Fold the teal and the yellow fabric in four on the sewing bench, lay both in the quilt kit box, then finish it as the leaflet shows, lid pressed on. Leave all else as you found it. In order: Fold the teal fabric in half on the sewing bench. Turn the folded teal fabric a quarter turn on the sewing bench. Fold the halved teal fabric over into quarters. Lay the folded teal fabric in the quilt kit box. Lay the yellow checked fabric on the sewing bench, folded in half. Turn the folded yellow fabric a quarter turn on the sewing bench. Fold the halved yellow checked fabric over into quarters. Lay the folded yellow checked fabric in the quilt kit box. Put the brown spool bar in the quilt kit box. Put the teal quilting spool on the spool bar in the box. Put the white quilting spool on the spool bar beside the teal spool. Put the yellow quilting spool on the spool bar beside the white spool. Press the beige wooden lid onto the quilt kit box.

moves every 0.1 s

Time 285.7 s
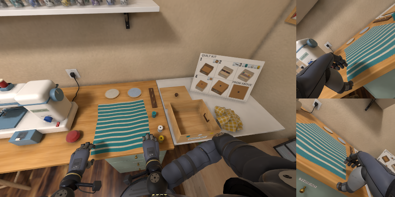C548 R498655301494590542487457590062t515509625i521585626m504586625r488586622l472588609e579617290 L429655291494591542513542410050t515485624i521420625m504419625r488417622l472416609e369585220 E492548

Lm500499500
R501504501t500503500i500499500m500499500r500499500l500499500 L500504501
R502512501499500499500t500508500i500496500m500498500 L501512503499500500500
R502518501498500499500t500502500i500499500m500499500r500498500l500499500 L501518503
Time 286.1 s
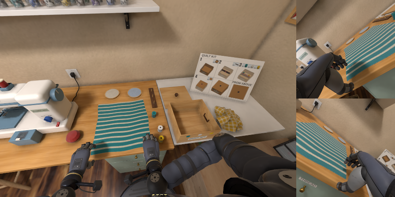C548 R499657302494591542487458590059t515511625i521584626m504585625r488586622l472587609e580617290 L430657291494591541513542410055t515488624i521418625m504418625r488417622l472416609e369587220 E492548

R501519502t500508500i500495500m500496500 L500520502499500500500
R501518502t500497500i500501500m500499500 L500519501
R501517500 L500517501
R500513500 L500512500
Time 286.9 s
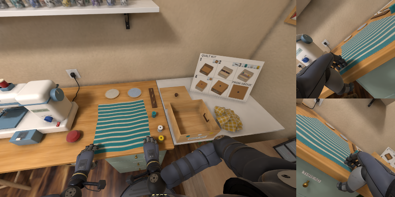C548 R499666303494591542487458590060t515510625i521585625m504585625r488585622l472587609e580618288 L430666292494591541513542410056t515488624i521417625m504417625r488417622l472416609e372592221 E492548

R501506498506500501500t500503500i500499500r500495500l500495500 L500506498506500500500
R501509495514500502500t500507499i500496500m500498500e497512485 L500509495514500502500
R501510492518500502500t500502500i500498500m500499500e499517474 L500510493518500502500
R501509491517500502500t500508499i500493500m500495500r500498500l500498500e501517469 L501509492517500502500t500499500i500504500m500504500r500501500l500501500
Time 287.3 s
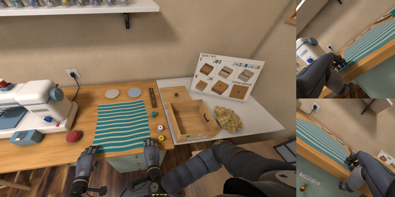C548 R499667301492582557489442581057t515515624i521586625m504586625r488581622l472582609e579622282 L430667291492582557512557419058t515488624i521415625m504415625r488417622l472416609e375597219 E492548

R501507492514500502500t500498500i500499500r500501500l500501500e501513474 L501507492514500502500t500494500i500503500m500502500r500504500l500504500
R501505494510500501500t500501500i501500500r500498500l500499500e501508482 L501505494510500501500t500496500m500503500r500503500l500502500
R501502496i500501500m500499500e502505488 L501502496505500501500i500505500m499500500r500503500l500502500
R501500497501500501500t500508499i500496500m500498499r500499500l501500500e504503491 L501500497t500497500m499500500r500505500l500504500
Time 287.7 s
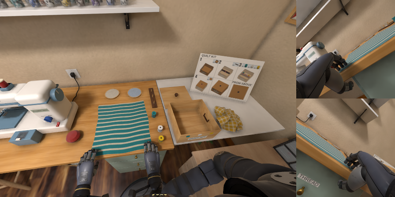C548 R500669299491572569490430571055t515516624i521586625m504586626r488581622l472581609e579626274 L430669290490572569510570429053t515484624i521416625m504416625r488420622l472419609e378602217 E492548

R501499497t500502500m500497500r500497500l500497500e505502492 L501498497m500500499
R500498497t500503500i500489500m500489500r500495500l500495500e504502492 L500498496t500497500i500509500m501500500r500505500l500504500
R500497498t500502500i500488500m500488500e503501495 L500498497t500497500i500507500r500505500l500504500
R500497497t500504500i500498500m500499500r500499500l500501500 L500498497i500508500r500505500l500504500
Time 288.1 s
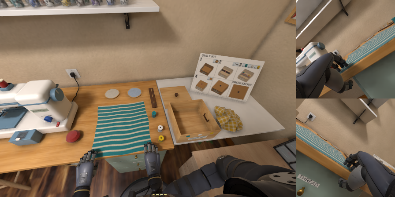C548 R500667299490571569491430571044t515520624i521579626m504579626r488576622l472577609e580627271 L430668288490572569510570429047t515481624i521421626m504416625r488425622l472424609e378601217 E492548

R501499497t501516497i500494499m500498499r500499500l500501500 L500498497t500497500i500506500r500505500l500504500
R500499497t500502501i500492500m500492500r500495500l500495500 L500498497i500509500r500505500l500504500
R500497497t500501501i500488500m500488500l500495500 L501498497t499497501i500506500r500505500l500505500
R500497497t499499501i500488500m500488500r500492500l500492500e503501494 L501498497t499493500i500508499r500505500l500505500
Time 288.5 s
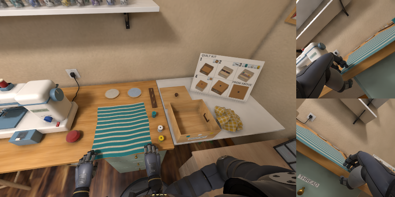C548 R500667297490572569491430571032t515528624i521575626m504575626r488573622l472575609e581627270 L430667287490572569510570429042t516478624i521426626m504416625r488431622l472429609e377600216 E492548

R501498498t500503500i500493499m500493499e504501493 L500498498t500494500i500508499r500505500l500505500
R501499498t500504500i500492499m500493499r500495500l500495500 L500497498t500495500i500508500r500506500l500506500
R501499497t500503500i500493499m500493499r500495500l500495500 L500497498t500496500i500506500r500505500
R500499497t500503500r500495500l500495500 L501497498t500493500i500507500r500506500l500506500
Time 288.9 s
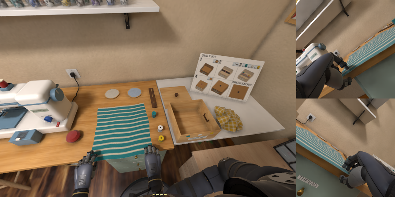C548 R500665296490572569491430571021t515530624i521566626m504566626r488566622l472567609e582628268 L430665286490572569510569429031t515471624i521433626m504416625r488438622l472436609e377599216 E492548

R500499497t500504500i500494500m500494500r500495500l501495500 L501498498t500496500i500508499
R501498497i500494500m500494500r500495500l501495500 L500498498t500496500i500508499r500506500l500506500
R501498497t500504500i500494500m500494500r500495500l500495500 L500497498t500496500i500508499r500506500l501506500
R501498498t500504500i499493499m500493499r500495500l500495500e503501494 L500497498t500496500i500507499r500506500l501506500
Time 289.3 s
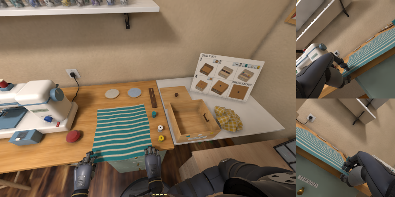C548 R500664295490572569491430571013t515533624i522561626m504561626r488559622l473561609e582628268 L431664285490572569510569429024t515467625i521440626m504416625r488444622l472443610e376599215 E492548

R500499499t500505500i499492499m500493499r500495500l500495500e503501494 Lt500495500i500507500r500507499l500506500
Rt500505500i500492499m500493499r500495500l500495500 L500500499t500494499i500508499r500507499l500506500
Rt500507500i500497499m500493499r500495500l500495500 Lt500492499i499503499r500507499
Rt500508499m500497498r500495500l500495500 Lt501484495i499512496m500504500r500490499l500490500
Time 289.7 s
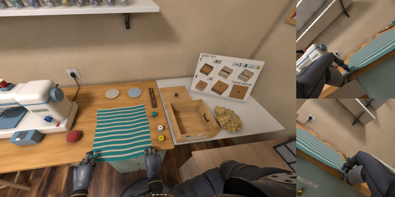C548 R500663295490571569491430571008t515535626i521559627m504557627r488553622l472554609e583628267 L431663285490572569510570429022t515466626i522441627m504416625r487448623l472450610e376599215 E492548

Rt501516495i499487496m500493497r500494500l500495500 Lt503472489i498518493m500508499l500485499
Rt503527488i499479493m501489495 Lt505465482i498525490m500511498l500487499
Rt505535482i498473490m501488495r501494497 Lr501498500l501495500
Rr501493497 Li498525490m500505499r501505498
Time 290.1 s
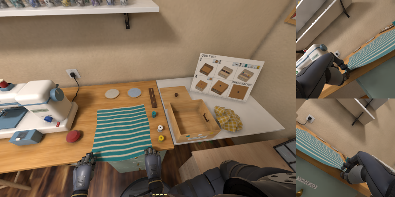C548 R500663295490571570491429570002t517539625i523559627m504553625r488550623l472549609e582628267 L431663285490571569510570430006t515456623i521442627m504426624r487437622l472436609e376599215 E492548

Rr501494497 Lt504472485i498526489l500502500
Rr501496498
Rm501491496r501495498 Lm500501500
Rr501496498 Lt504471485i497527489m500501500l500501500
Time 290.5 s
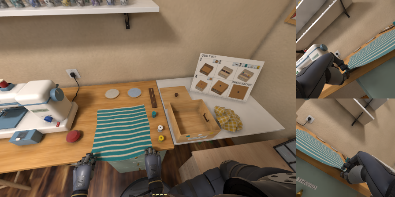C548 R500663295490570570491429570001t517539625i522559628m504552625r488548622l472549609e583628267 L431663285490571570510570430005t516455623i522442627m504428623r488441621l472438609e376599215 E492548

Lm500501500
Lm500501500l500501500
Lt504470484i497528488m500502500l500502500
hold
R500503500497499498500 L499501501498501500500t503469484i497529488
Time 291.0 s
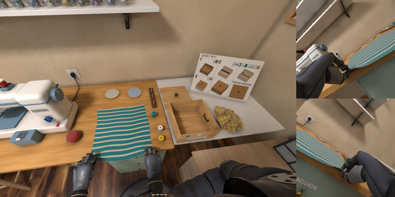C548 R500663295490570570491429570001t517539625i522559628m504552625r488548622l472549609e583628267 L431663285490571570510570430004t516455623i522442628m505430623r488441621l472440609e376599215 E492548

R500498501 L499497501497501500500m500501500
R500494502496500499500 L500493502496500500500t503469483l500501500
R500493502496500499500 L500491502t504468483m500501500
R500494501 L500493501498500500500
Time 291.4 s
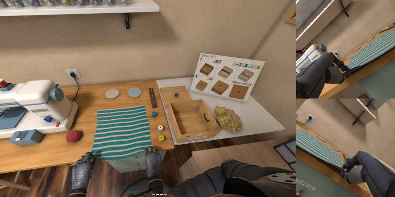C548 R500660295490573568490432572000t516541624i522557627m504552625r488549622l472549609e584627267 L431660285490573567510568427003t516455624i522442628m505432623r488440621l472441609e375596215 E492548

hold
R500499500499500500500 L500499501i497529487
hold
hold
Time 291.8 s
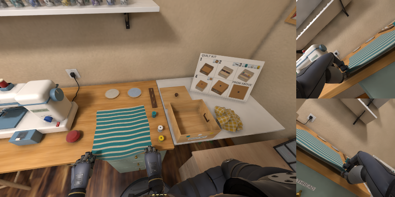C548 R500659295490574567490433573000t516541624i522557627m504552626r488549622l472549609e584627267 L431659285490574566510567427002t516454624i522442628m505432623r488440621l472441609e374595215 E492548

R499488507495500499500 L499488507495500499500
R498475514490500499500 L498475515490500498500
R498467521487500498500e503492519 L497467521487500498500
R498465524485500498500e499491523 L497465523485500498500
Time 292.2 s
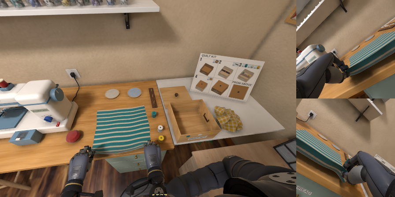C548 R500651300492582557489442581000t516541624i522556627m504553626r488549622l472549609e585625272 L430651291492582557512558419001t516453624i522442628m505432623r488440621l472441609e370588217 E492548

R497462527483500498500e494491524 L496462526483500498500
R496462529482500498500e489491525 L495463529482500498500
R495466532482500498500e486490527 L495469533482500497500m500501500
R495472535483499499500e487488528 L495473535483500496500
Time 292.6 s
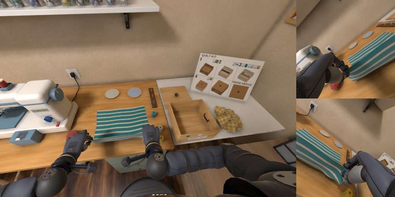C548 R498638310494593538487462592000t517542624i522556627m504553626r488547621l472549609e581621283 L428638300494592538513538408001t516453623i523442628m505432623r488441621l472441609e366577224 E492548

R495479541484499501500e492486525 L494478540484501494500
R495484545485499504500e497485522 L494484543486501492500
R496490542488499505500 L494490541489501491500i496530487
R497496534491499504500 L495496533492501493500l500501500
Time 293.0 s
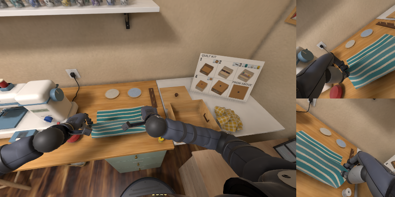C548 R496629327491598516487483598000t518543623i522557627m504554626r488547621l472549609e579615292 L426630317504598517514517402001t516453623i523442628m505433623r488441621l472441609e366576234 E492548

R498499520495499503500 L497498519496501496500e502500513
Rr500498499 L499499506
hold
hold
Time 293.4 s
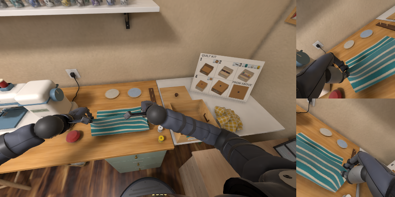C548 R495629334488599509486489598000t518543623i522557627m504554627r488546621l472549609e579614294 L425629324509599512513511401001t516453623i522442628m505433623r488441621l472442609e366576237 E492548

L500501500
hold
hold
R501501500
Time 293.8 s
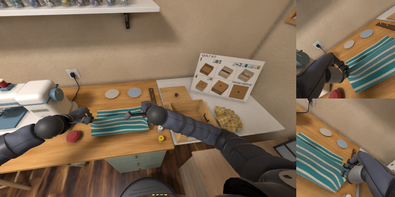C548 R495629334488599509486489598000t518543623i522557627m504554627r488546621l472549609e579614293 L425629324509599512513511401001t516453623i522442628m505433623r488441621l472442609e366576237 E492548

hold
hold
R500500500
hold
R499502505499500499500 L499502504499499499500
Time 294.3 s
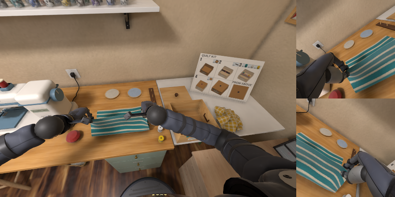C548 R495629334488599509486489598000t518543623i522557627m504554627r488546621l472549609e579614293 L425629324509599512514511401001t516453623i522442628m505433623r488441621l472442609e366577237 E492548

R496507515496500499500 L496507514496499499500
R492513526494500499500 L492513526494500499500
R490518535492500499500 L490518534492500499500
R490521538492499499500 L489521537492499499500
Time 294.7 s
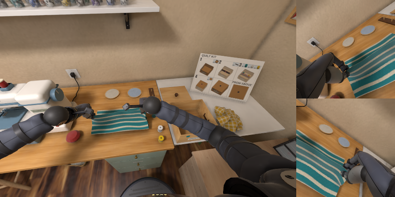C548 R492635345490600499486499599000t518543623i522557627m504554627r488546621l472549609e575613296 L422635335511599502514501401001t516453623i522442628m505433623r488441621l472442609e369581244 E492548

R490522538491499499500e484492514 L490522536492499499500
R491525536491499498500e481491515 L492525534490500500500
R492528534490500496500e475490515 L493528534489500502500
R493531533489499494500 L494531533488501503500
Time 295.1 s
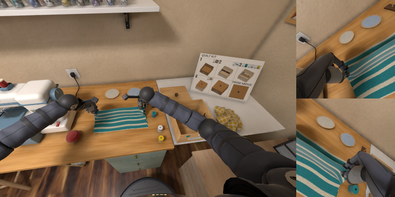C548 R488646359495599485485514598000t518543623i522557627m504554627r488546621l472549609e566609303 L419646349510599487515486402001t516453623i522442628m505433623r488441621l472442609e376587259 E492548

R493533532489499493500 L495533531487501504500
R495531527490499494500 L496531527488501504500
R496526522492499495500 L497526522491500503500t504470484
R498518515495499496500 L498518515494500502500
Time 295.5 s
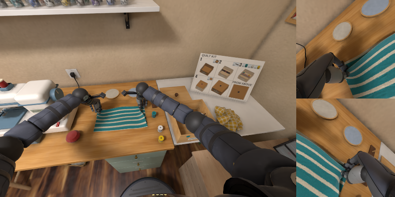C548 R487657369503596471485529595000t518543623i522557627m504554627r488546621l472549609e552604307 L417657358506596472514471405000t516452623i522441628m505433623r488441620l472442609e389591274 E492548

R499509507498500498500 L498509507
hold
hold
hold
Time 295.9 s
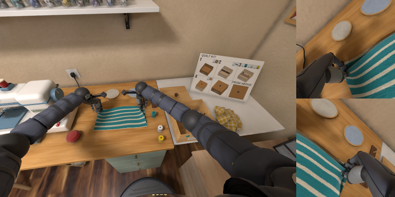C548 R486659371504595470485531594000t518544623i522556627m504556628r488544620l472549609e548602309 L417659361505595470514469406000t516452623i522441628m505433623r488442620l472442609e392591278 E492548

R500501501500500500500 L500501501
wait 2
L499502500
hold
R500502500
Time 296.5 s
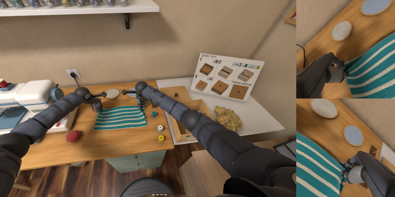C548 R486659371504595469485531594000t518543623i522556627m504556628r488544620l472549609e548602309 L417659361505595470514469406000t516452623i522441628m505433623r488441620l472442609e392591277 E492548

Rt501521489i498483492m500492494r499504501l500503500 Lt502480490i497524491r500499500l500498500
Rt499502497i499499498m500502497r499513502l499511501 Lt500501498i498508496m500501501r500496501l500494500
Rt498487501i500510500m500509499r499518502l500517500 Lt500517501i499494499m499502502r500493501l501492500
Rt498484502i500510499m500508498r500515501l500514500 Lt500520501i499494497l500492500
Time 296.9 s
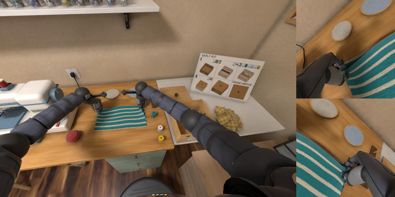C548 R486659371504595469485531594009t516538623i521561626m504563626r487558621l472562610e548602309 L417659360505595469514469406008t515460623i521440626m504434625r488436621l472436609e392591277 E492548

Rt498483503i500508499m500506499r501512500l501507499 Lt501521502i500491498l500495500
Rt499493501i500502499m500503499r501510500l501503500 Lt500509501i500496499l500498500
Rt500499500r500509500 Lt500502500i500499500
Lt500498500
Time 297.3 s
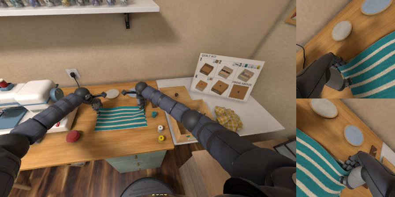C548 R486659371504595469485531594025t515527625i521566625m504568625r488568621l473567610e548602309 L417659360505595470514469406024t515474624i521434625m504435625r488434621l472432609e392591277 E492548

Rm500499499
Rm500498500r500497500
Rr500495500
hold
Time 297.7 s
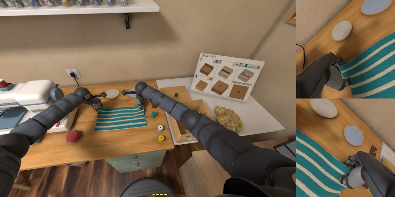C548 R486659371504595469485531594023t515528624i521566625m504566625r488567621l473568610e548602309 L417659360505595470514469406022t515472624i521434625m504435625r488434621l472432609e392591277 E492548

hold
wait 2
R500499500500500499500
hold
hold
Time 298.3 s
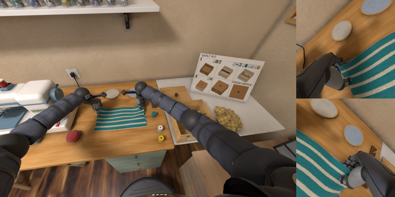C548 R486659371505595470486531594023t515528624i521566625m504566625r488566621l473568610e548602309 L417659360505595470514469406022t515472624i521434625m504435625r488434621l472432609e392591277 E492548

R500500499
hold
R500500504502500501500l500501500 L500500505502500500500m500499500r500499500l500499500
R499502515507500501500 L498500515506500501500
R499497521511500502500t500499500i500501500m500501500r500501500 L496495522511500502500t500501500i500499500
R499485520513500502500 L495483521514500502500
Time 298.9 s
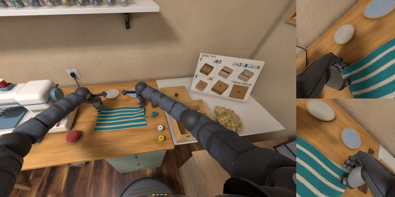C548 R486659376503597478485523596023t515528624i521566625m504566625r488566621l473568610e548602309 L416659366504597478514477404023t515472624i521434625m504434625r488433621l472432609e393592278 E492548

R501477513513500502500 L496475513513501502500
R501478502511500502500 L499477501510504501500
R500485493507500501500 L502485493507509500500
R500492489504501500500 L504492489504515500500
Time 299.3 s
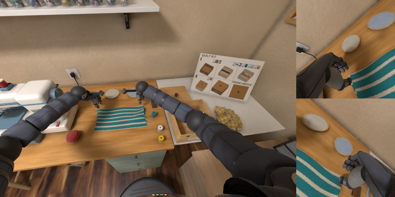C548 R486651379501600492485508599025t515527624i521567625m504566625r488567621l473568610e553603308 L415650369501600492511492401024t515473624i521434625m504434625r488433621l472431609e387590273 E492548

R499496487502501500500 L504497486502518500500
R499499485501500500500 L505500484501519499500
R499500483501500500500 L506500483501519499500
R499500482501500501500 L506500482502519499500
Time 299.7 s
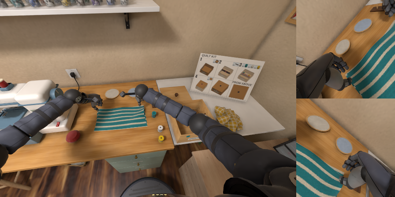C548 R485649373501600496485504599025t515527624i521567625m504566625r488567621l473568610e556606306 L417649362500600495481495402024t515473624i521433625m504434625r488433621l472431609e382589267 E492548

R500501482501500501500 L506500482502519499500e489493488
R499501483502499500500 L506501482501519499500
R498501482e507504496 L506500483501519499500
R499500482501500500500 L506501482501519499500
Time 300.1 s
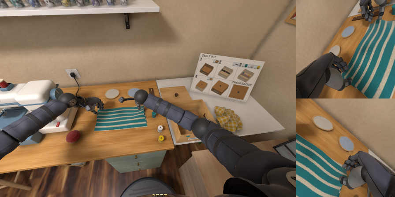C548 R485650365500600498485502599025t515527624i521567625m504566625r488567621l473568610e560609303 L420649355500600498455498411024t515473624i521433625m504434625r488433621l472431609e378587263 E492548

R500500483 L506500483501519500500
R499501482501500500500 L506500483501519500500
R499500483502500500500 L506500483501519499500
R499500483 L506500482501519499500
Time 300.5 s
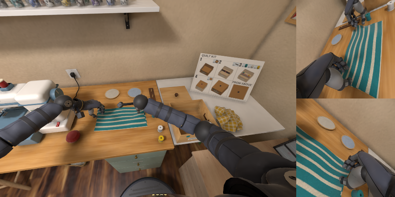C548 R484650358500600500485500599025t515527624i521567625m504566625r488567621l473568610e562612301 L422649348500600500432500427024t515473624i521433625m504434625r488433621l472431609e376586259 E492548

R499500486 L505500486501516499500
R499500492 L503500493
R500501498500500500500 L500500498500502500500
L500500500
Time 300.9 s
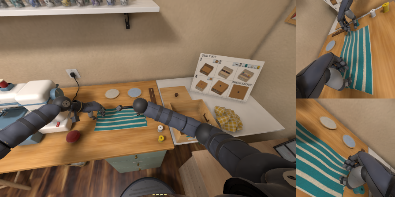C548 R484650354500600501485499599025t515527624i521567625m504566625r488567621l473568610e563613299 L424649344501600501422501437024t515473624i521433625m504434625r488433621l472431609e376586258 E492548

hold
R503500504498500499500t500498500i500502500m500502500r500502500l500502500
R508500514494500496500
R512500523490500493500t500497500i500503500m500504500r500503500l500504500
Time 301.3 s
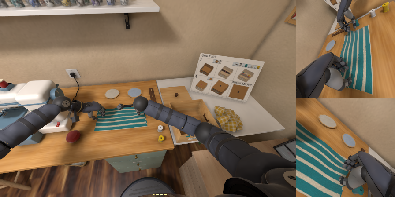C548 R486650357502600497485503599027t515526624i521568625m504568625r488569621l473570610e562612301 L424649344501600501422501437024t515473624i521433625m504434625r488433621l472431609e376587258 E492548

R514500527487499491500
R514500527487499491500t500496500i500504500m500504500r500503500l500504500
R513500524488500492500t500497500i500503500m500502500
R509499518491500495500
